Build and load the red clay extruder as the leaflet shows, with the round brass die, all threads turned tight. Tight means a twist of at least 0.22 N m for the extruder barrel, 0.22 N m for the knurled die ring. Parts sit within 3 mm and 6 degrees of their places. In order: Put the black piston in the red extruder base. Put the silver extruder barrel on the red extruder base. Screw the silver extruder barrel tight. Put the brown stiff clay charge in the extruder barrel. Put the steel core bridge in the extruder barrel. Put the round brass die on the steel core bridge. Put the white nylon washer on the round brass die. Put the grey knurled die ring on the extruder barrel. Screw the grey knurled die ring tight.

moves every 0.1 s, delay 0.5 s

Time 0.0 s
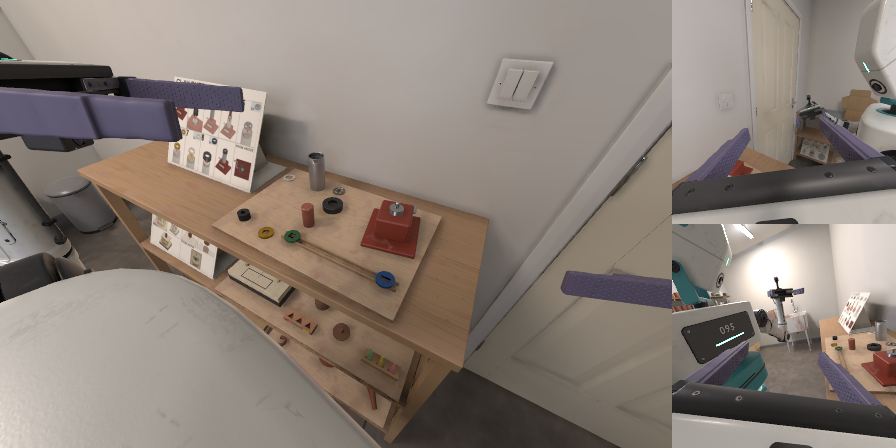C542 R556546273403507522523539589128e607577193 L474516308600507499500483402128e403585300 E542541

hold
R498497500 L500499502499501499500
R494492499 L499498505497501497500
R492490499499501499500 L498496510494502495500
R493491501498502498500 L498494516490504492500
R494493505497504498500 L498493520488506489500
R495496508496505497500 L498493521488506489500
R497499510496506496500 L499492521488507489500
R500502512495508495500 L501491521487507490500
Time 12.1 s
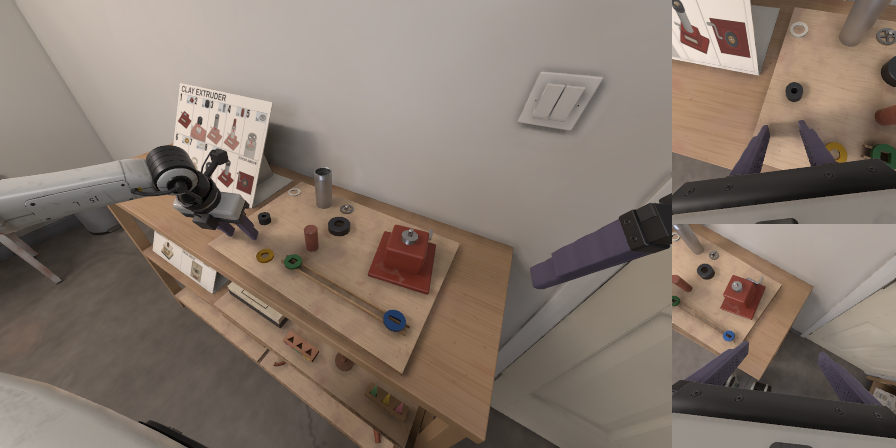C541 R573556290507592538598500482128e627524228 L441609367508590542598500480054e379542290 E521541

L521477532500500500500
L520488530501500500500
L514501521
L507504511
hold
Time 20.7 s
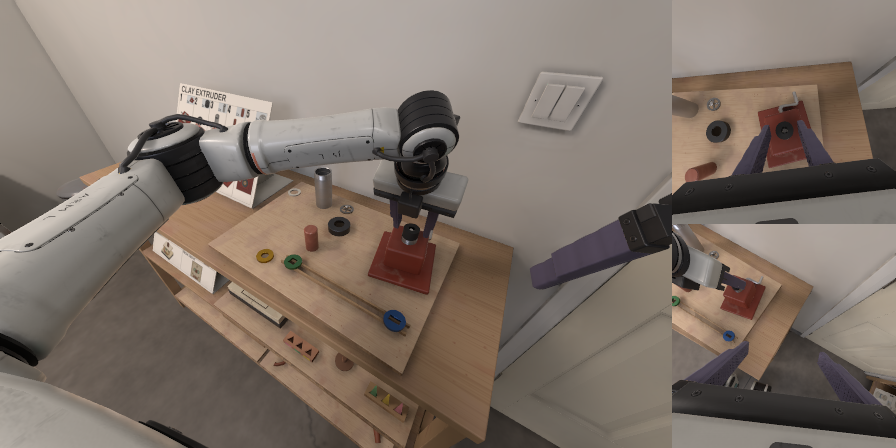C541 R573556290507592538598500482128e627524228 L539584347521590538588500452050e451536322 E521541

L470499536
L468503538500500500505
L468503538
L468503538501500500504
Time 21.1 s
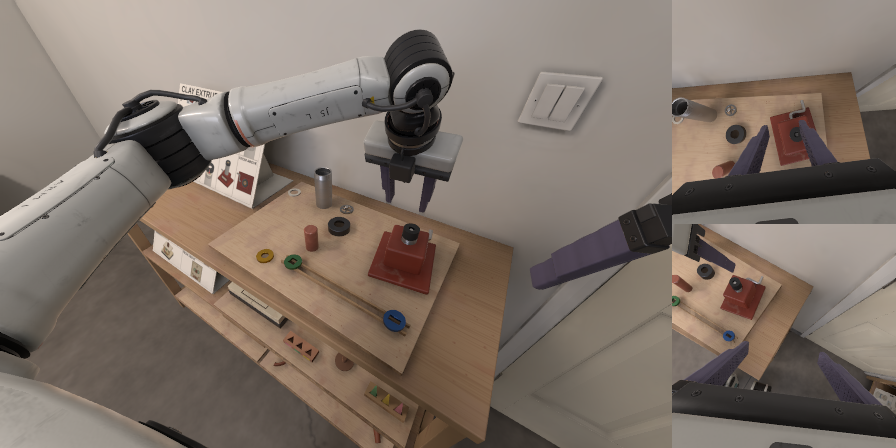C541 R573556290507592538598500482128e627524228 L535573352521590538588500452056e448530322 E521541

L468503539
L468503539501500499504
L468503538
L468504537
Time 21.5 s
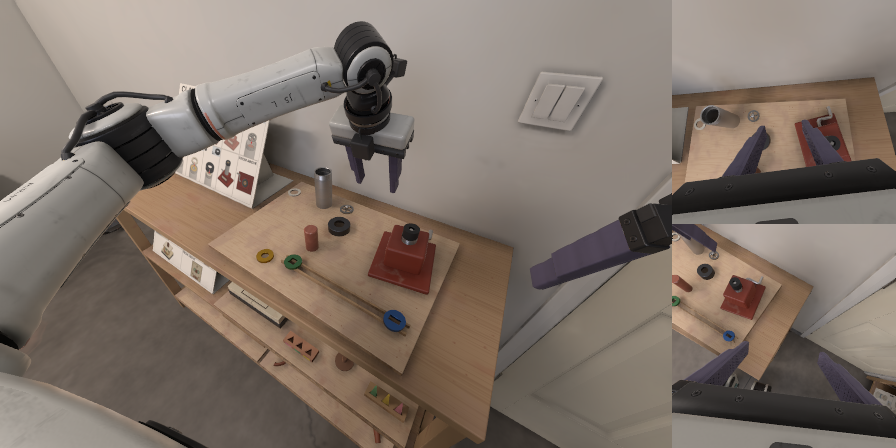C541 R573556290507592538598500482128e627524228 L521571369521590538588500452066e438530322 E521541

L471506535
L474507532
L481507523
L489505513501499500503
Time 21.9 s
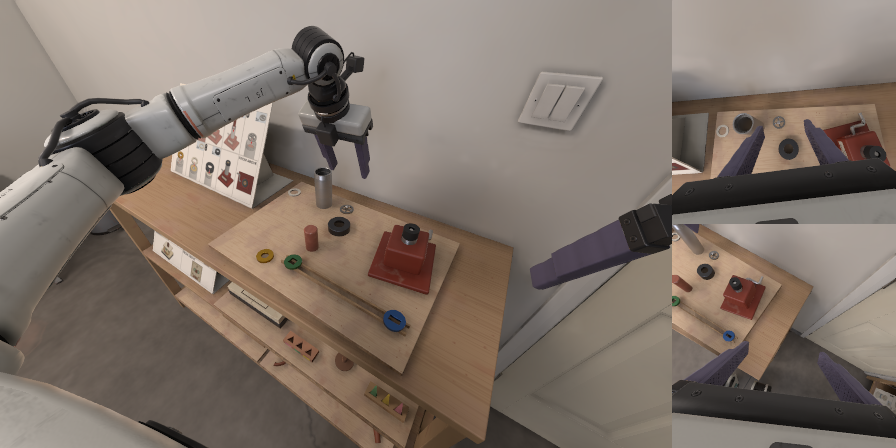C541 R573556290507592538598500482128e627524228 L506573387522589539588500452074e431532321 E521541

L496502506
L499500502
L500500500501500500500
hold
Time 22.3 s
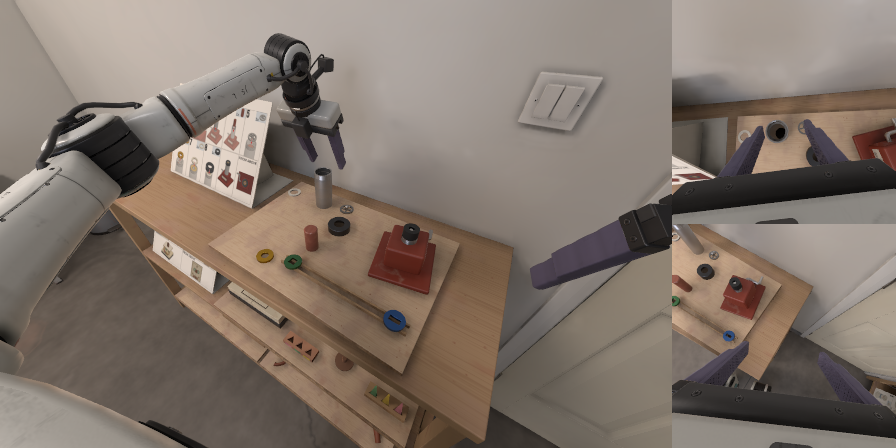C541 R573556290507592538598500482128e627524228 L494576401522589539587499452074e429533321 E521541

hold
hold
L500507500
L500516500
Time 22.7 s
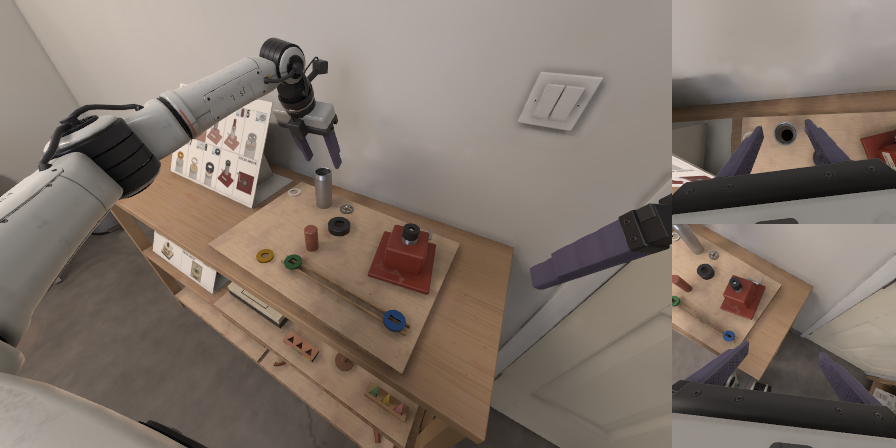C541 R573556290507592538598500482128e627524228 L492577404522589540588500452077e430534321 E521541

L500527500
L500533500
L500530500
L500520500
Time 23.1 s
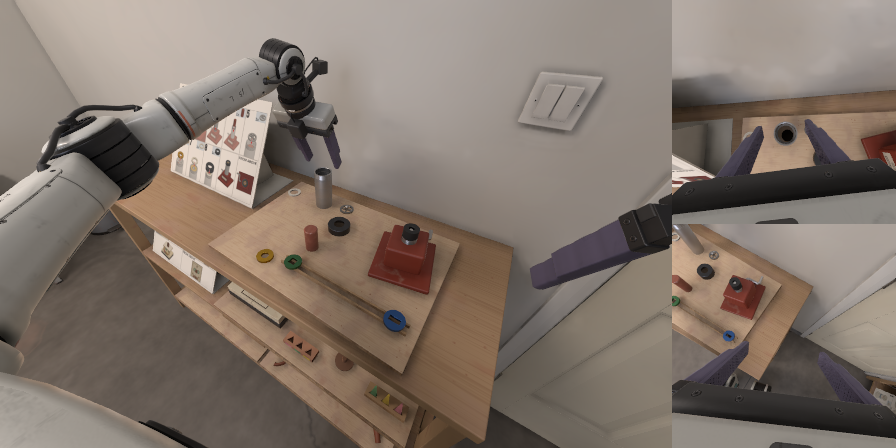C541 R573556290507592538598500482128e627524228 L492577404522589540588500452077e429534321 E521541

L500509500
L500503499
hold
L500500500
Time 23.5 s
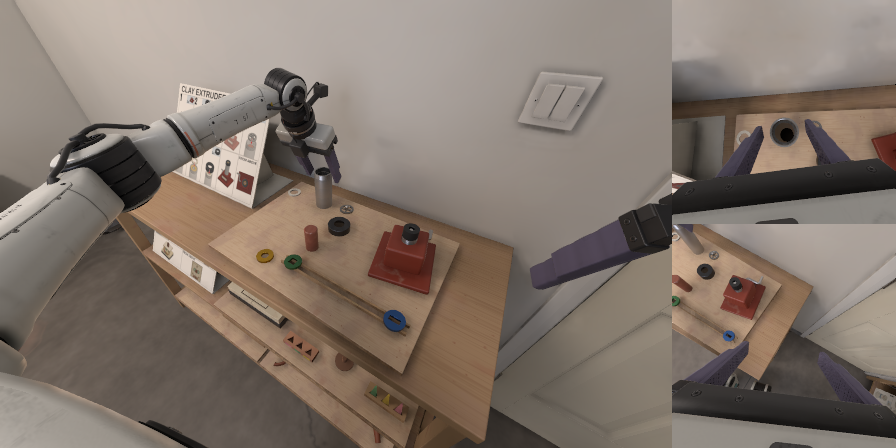C541 R573556290507592538598500482128e627524228 L492589403522589540588500452077e428539321 E521541

L500500501500500500460
L500500500500500500460
L500500500500500500460
L500500500
L500500500500500500460
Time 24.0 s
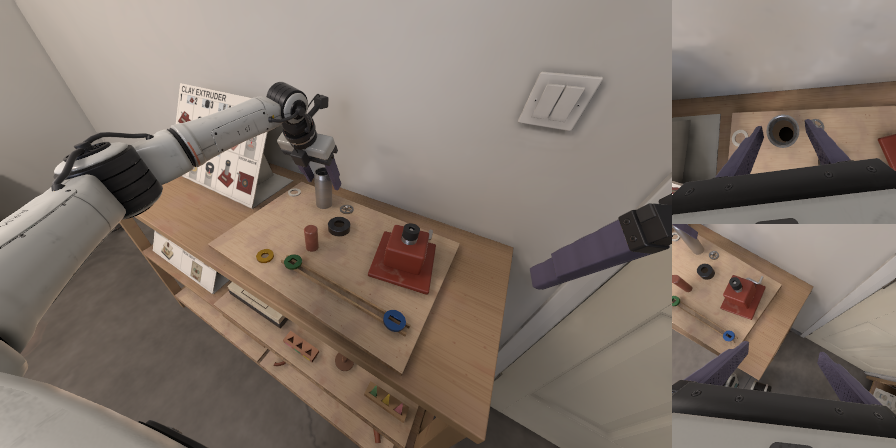C541 R573556290507592538598500482128e627524228 L492593403522589540588500452077e427542321 E521541

L500500500500500500490
L500500500500500500490
L500500500500500500490
hold
hold
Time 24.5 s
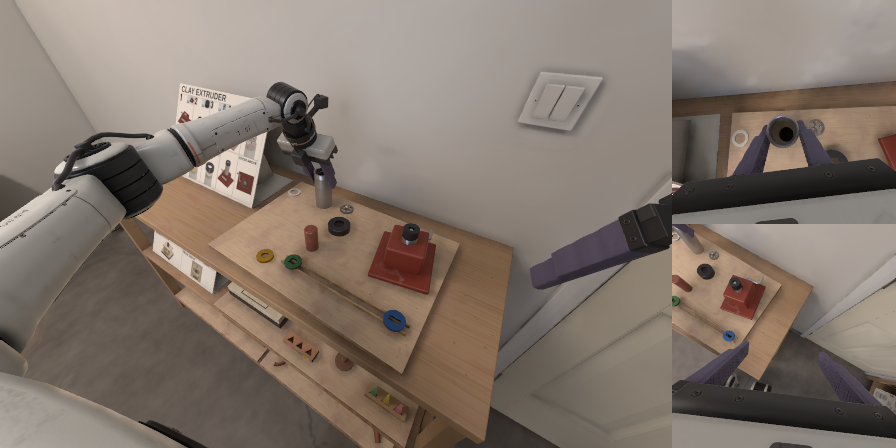C541 R573556290507592538598500482128e627524228 L492593404522589540588500452048e427542321 E521541

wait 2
L501489499
L504478496
L513472485
L523472474e500485501
L528474467
L531477464
L532479463
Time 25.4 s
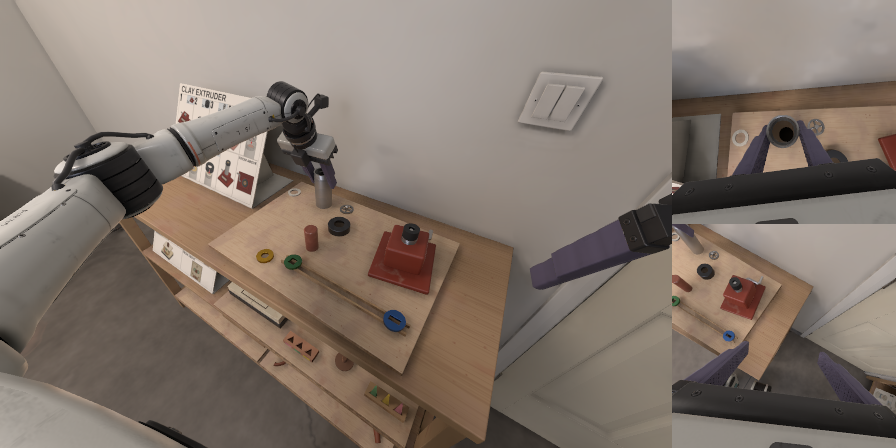C541 R573556290507592538598500482128e627524228 L492592403522589540588500452048e427541321 E521541

L533479462
L532479462
L532479462
L532479462
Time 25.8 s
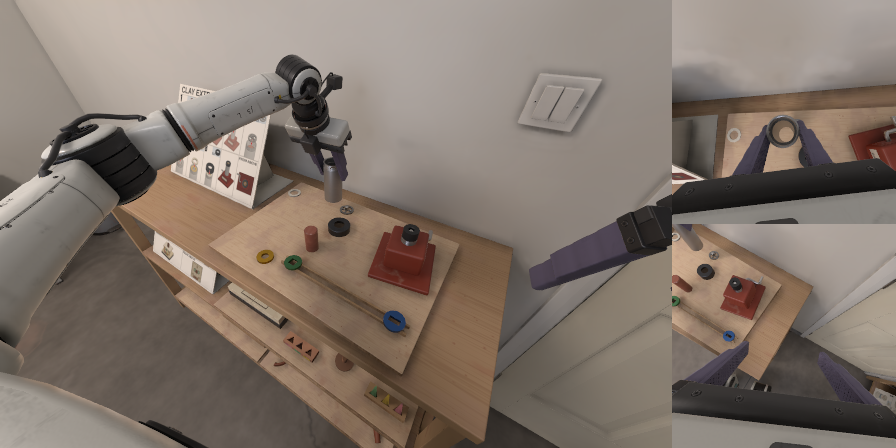C541 R573556290507592538598500482128e627525228 L499582395522589541588500452048e428536321 E521541

L532480462
L532481464
L530484465
L526491469
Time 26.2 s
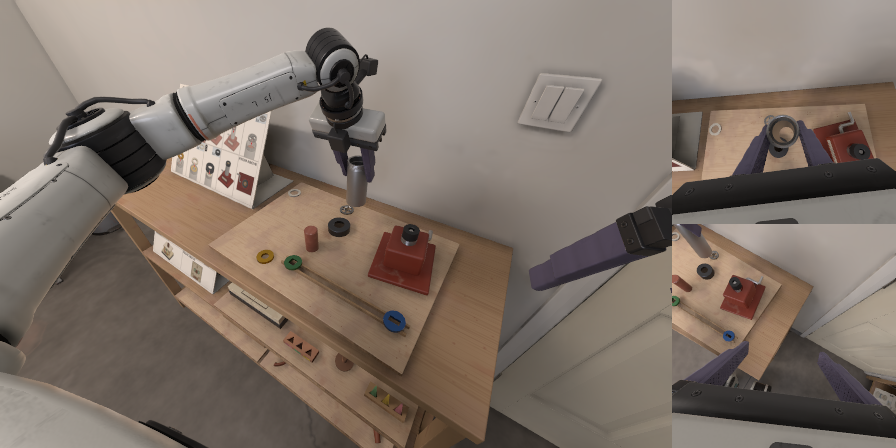C541 R573556290507592538598500482128e627525228 L513572379522589540588500452048e433531322 E521541

L522499475
L514502483
L508503490
L504502496
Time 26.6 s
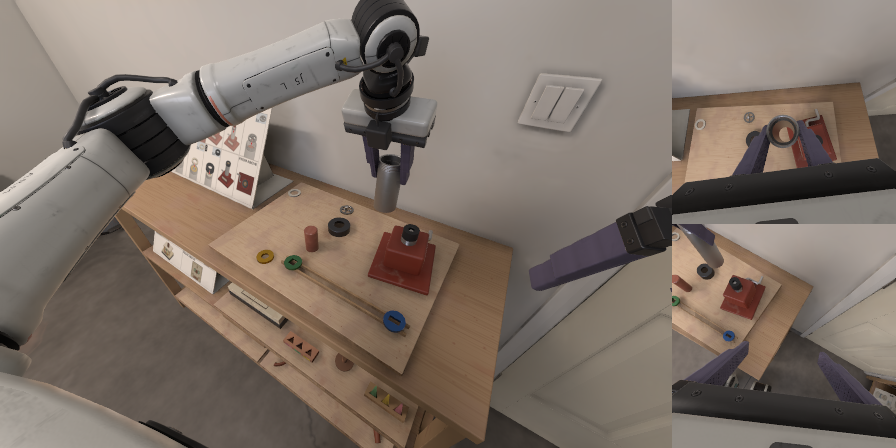C541 R573556290507592538598500482128e627525228 L528564362522589540588500452048e444526321 E521541

L501500499
hold
hold
hold
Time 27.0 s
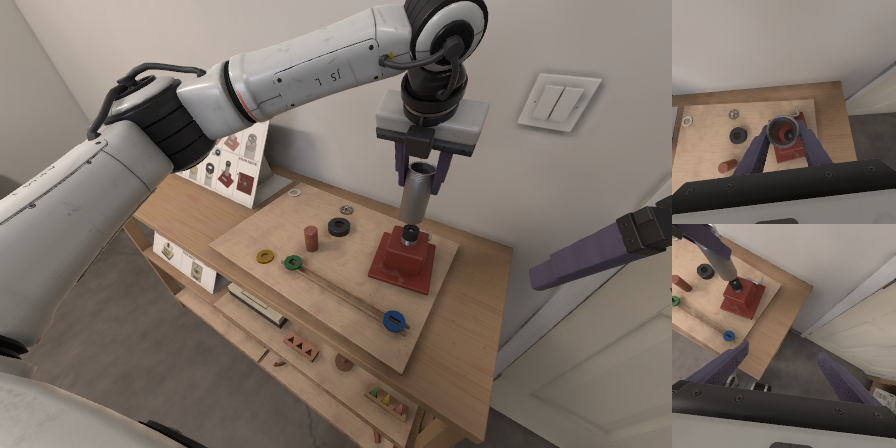C541 R573556290507592538598500482128e627525228 L539561349522589540588500452048e452523320 E521541

L500503500
L500507500
L500511500
L500513500
L500514499
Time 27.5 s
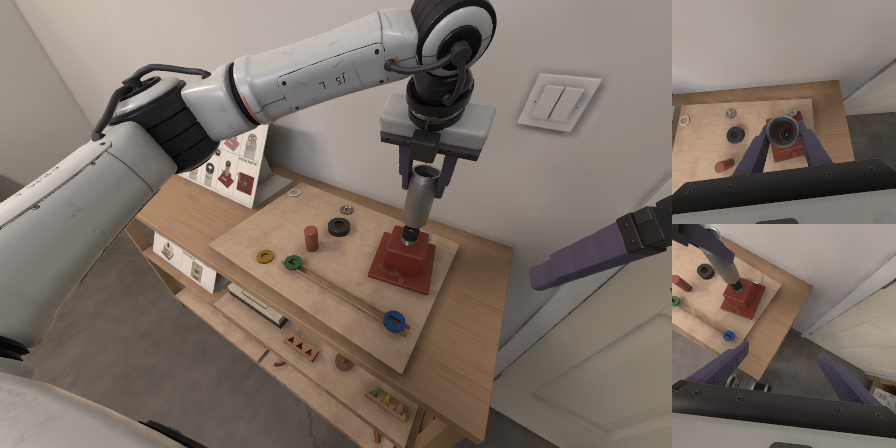C541 R573556290507592538598500482128e627525228 L540562348522589540588500452048e453524320 E521541

L500513499
L500512500
L499512500
L500509499
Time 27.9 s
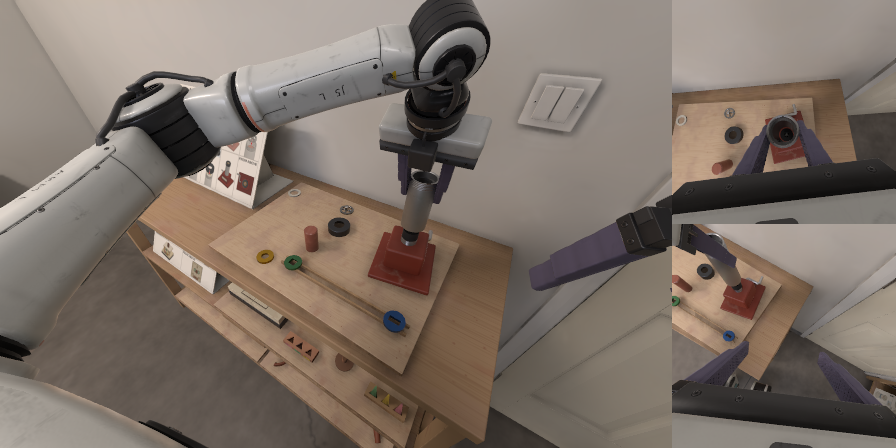C541 R573556290507592538598500482128e627525228 L540566348522589540588500452048e453525321 E521541

L500505500
L500502500
hold
hold
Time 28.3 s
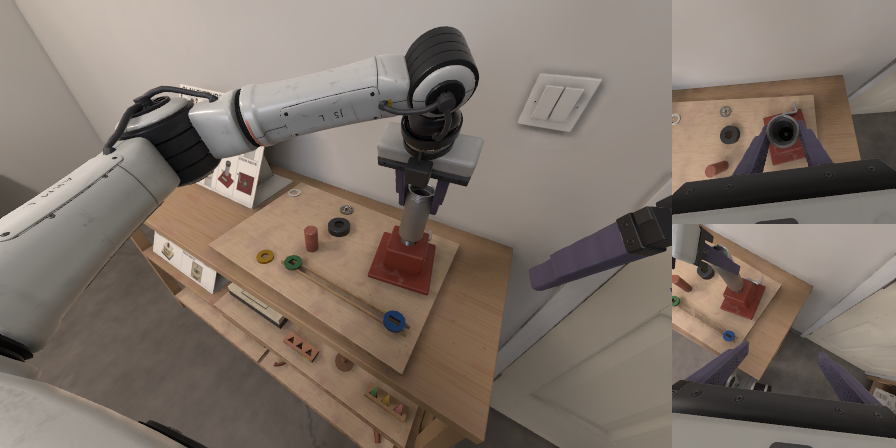C541 R573556290507592538598500482128e627525228 L540572348522589540588500452048e452529321 E521541

L500501500500500500513
hold
hold
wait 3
L500500500498499500500
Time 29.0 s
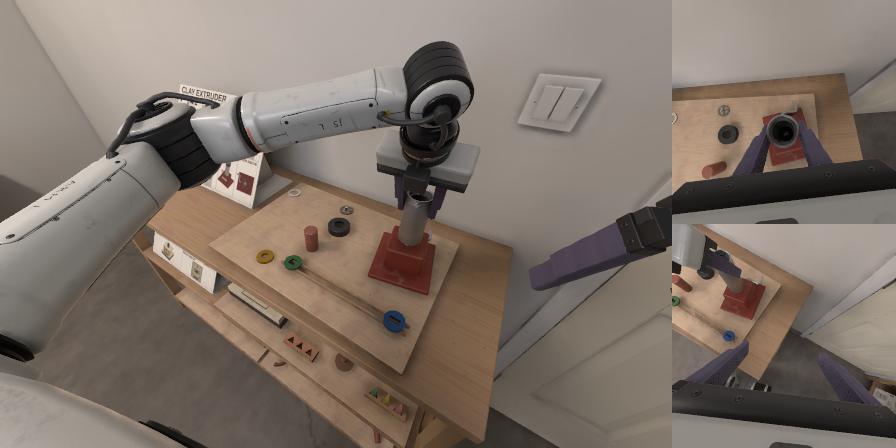C541 R573556290507592538598500482128e627525228 L540574348522589540588500452048e452530321 E521541

L500501500495498501500
L500501499492497503500
L499501498488495505500
L499501499486494505500
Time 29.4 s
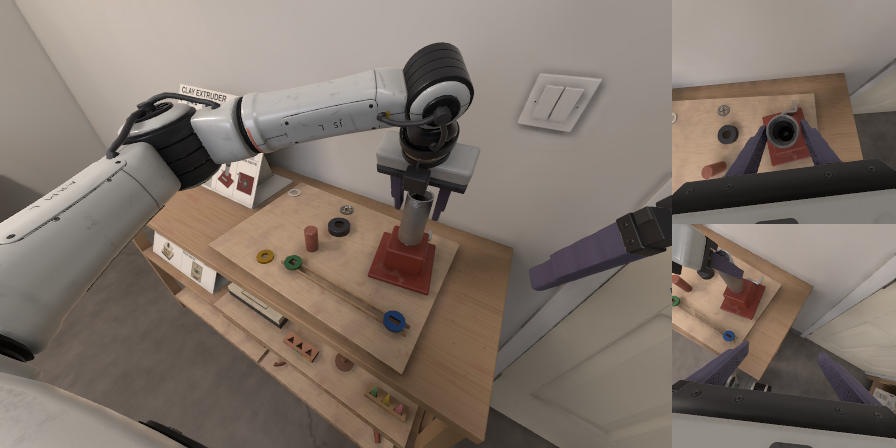C541 R573556290507592538598500482128e627525228 L540574348522589540588500452061e452530321 E521541

L499501499486493506500
L499500498486493506500
L499500498486494506500
L499500499488494506500
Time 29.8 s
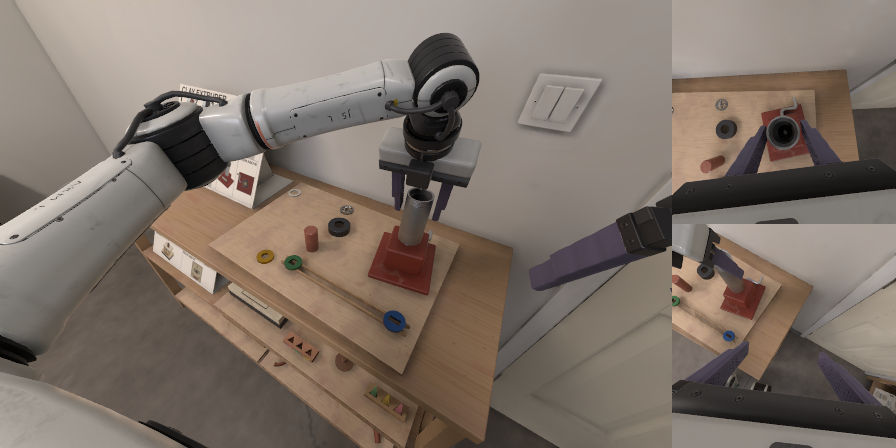C541 R573556290507592538598500482128e627525228 L540574347517593532590499456061e454530321 E521541

L500500499492495505500
L500500499495497503500
hold
hold
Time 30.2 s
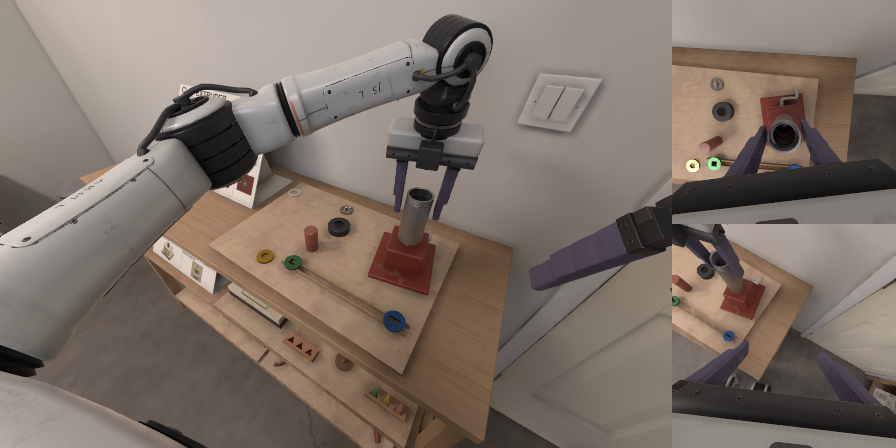C541 R573556290507592538598500482128e627525228 L539575347506599511594498466061e464528319 E521541

hold
hold
L500500500500480500500
L500500500500460500500
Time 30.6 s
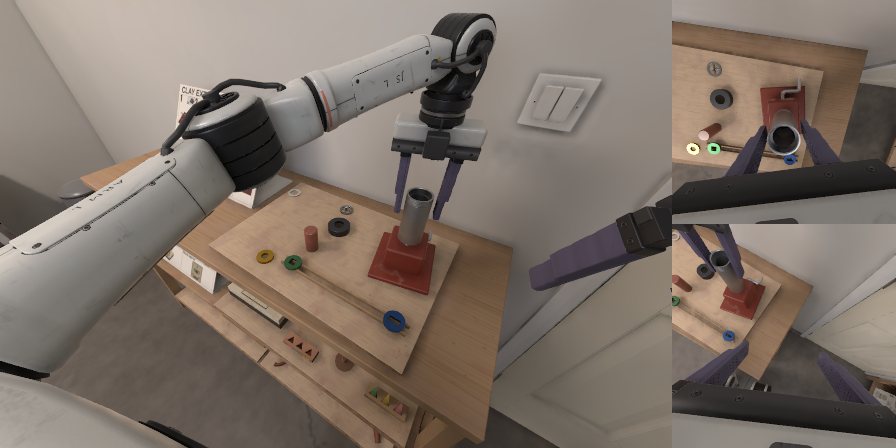C541 R573556290507592538598500482128e627525228 L539575346500600499596500472061e473526315 E521541

L499500500500451500500
L500500500500448500500
L500500500500447500500
L500500500500446500500
